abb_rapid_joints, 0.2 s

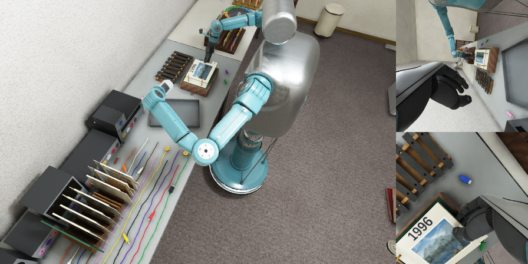R joints 65 56 -76 93 89 -69 115, 470 -235 95, -9 81 -57, 9 -57 -82, 14, tips 15 33 124, 24 62 125, 6 61 125. L joints 32 71 -15 107 123 -62 -99, 470 290 304, 61 -32 -73, 25 95 -20, 15, tips 15 -32 124, 24 -62 126, 7 -62 126. Torso joints 328. Base. Camera 2 916 1110, 21 -51 -83, -89 -45 5
T_ROB_R: MoveAbsJ [65.4,55.9,-76.1,92.6,88.5,-69.5,114.6], vmax, fine, tool0;
T_ROB_R: g_MoveTo 14.1;
T_ROB_R: Set_thumb [15.3,32.5,124.3];
T_ROB_R: Set_index [23.6,61.8,125.3];
T_ROB_R: Set_middle [6.4,61.4,125.3];
T_ROB_L: MoveAbsJ [31.6,71.4,-14.8,107.2,123.4,-62.2,-99.3], vmax, fine, tool0;
T_ROB_L: g_MoveTo 15.2;
T_ROB_L: Set_thumb [15.3,-32.1,124.4];
T_ROB_L: Set_index [23.6,-62.3,125.7];
T_ROB_L: Set_middle [6.7,-62.3,125.6];
Set_torso [327.9];
Set_base [0.0,0.0,0.0];

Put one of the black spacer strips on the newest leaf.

T_ROB_R: MoveAbsJ [65.2,57.0,-75.6,91.4,89.5,-69.8,112.1], vmax, fine, tool0;
T_ROB_R: g_MoveTo 13.8;
T_ROB_R: Set_index [23.6,61.2,125.2];
T_ROB_R: Set_middle [6.5,61.4,125.8];
T_ROB_L: Set_thumb [15.4,-32.1,124.4];
T_ROB_L: Set_index [24.4,-62.2,125.3];
T_ROB_L: Set_middle [6.7,-62.0,125.9];
Set_base [0.0,0.2,0.0];
